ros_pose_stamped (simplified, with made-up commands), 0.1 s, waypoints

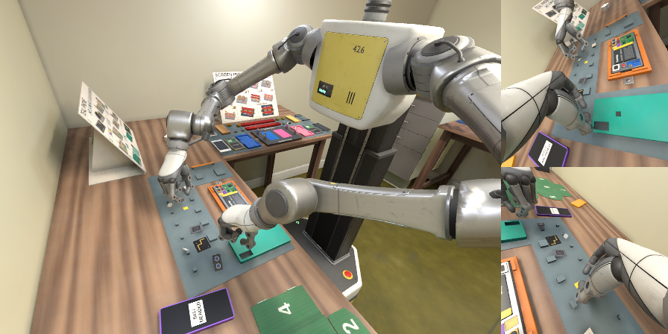R 616 -73 45, -19 18 -97, 79 61 -4, 5, tips 17 35 123, 19 66 124, 7 47 80, -11 43 72. L 547 161 54, 0 0 -100, -50 87 0, 1, tips 18 -38 122, 19 -64 124, 7 -47 80, -11 -44 71. Base. Camera 744 495 528, -46 -71 -54, -86 50 7
right_pose: {position: {x: 0.6163, y: -0.0733, z: 0.0455}, orientation: {x: -0.441, y: -0.888, z: -0.039, w: 0.126}}
right_gripper: {position: 0.0052}
right_thumb: {thumb_x: 0.0171, thumb_y: 0.0352, thumb_z: 0.1225}
right_index: {index_x: 0.0186, index_y: 0.0663, index_z: 0.1236}
right_middle: {middle_x: 0.0071, middle_y: 0.0468, middle_z: 0.0802}
right_ring: {ring_x: -0.0107, ring_y: 0.0434, ring_z: 0.0717}
left_pose: {position: {x: 0.5468, y: 0.1611, z: 0.0538}, orientation: {x: -0.259, y: 0.966, z: -0.002, w: 0.000}}
left_gripper: {position: 0.0013}
left_thumb: {thumb_x: 0.0176, thumb_y: -0.0379, thumb_z: 0.1221}
left_index: {index_x: 0.0189, index_y: -0.0638, index_z: 0.1235}
left_middle: {middle_x: 0.0071, middle_y: -0.0470, middle_z: 0.0798}
left_ring: {ring_x: -0.0108, ring_y: -0.0436, ring_z: 0.0711}
base: {forward: 0.0000, left: 0.0000, turn_left: 0.000}

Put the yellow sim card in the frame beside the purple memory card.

right_pose: {position: {x: 0.6156, y: -0.0723, z: 0.0320}, orientation: {x: -0.649, y: -0.756, z: -0.051, w: 0.070}}
right_gripper: {position: 0.0051}
right_thumb: {thumb_x: 0.0174, thumb_y: 0.0349, thumb_z: 0.1225}
right_index: {index_x: 0.0185, index_y: 0.0664, index_z: 0.1236}
right_middle: {middle_x: 0.0069, middle_y: 0.0471, middle_z: 0.0794}
right_ring: {ring_x: -0.0108, ring_y: 0.0435, ring_z: 0.0711}
left_pose: {position: {x: 0.5469, y: 0.1615, z: 0.0533}, orientation: {x: -0.262, y: 0.965, z: -0.004, w: -0.002}}
left_thumb: {thumb_x: 0.0174, thumb_y: -0.0377, thumb_z: 0.1228}
left_index: {index_x: 0.0190, index_y: -0.0627, index_z: 0.1233}
left_middle: {middle_x: 0.0071, middle_y: -0.0472, middle_z: 0.0800}
left_ring: {ring_x: -0.0109, ring_y: -0.0435, ring_z: 0.0712}
base: {forward: -0.0004, left: 0.0000, turn_left: 0.000}
